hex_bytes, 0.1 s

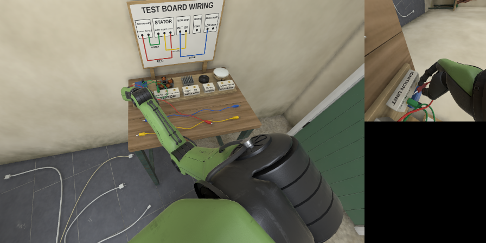R -242 539 577, 8 50 86, -99 12 3, 0, tips 11 39 123, 28 52 125, 7 45 63, -11 43 55. Base. Camera 613, 0 81 58, 100 0 0

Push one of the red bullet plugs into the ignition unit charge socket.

800800800800800800FF17E57EE8067FA825815800800800800800800800800800
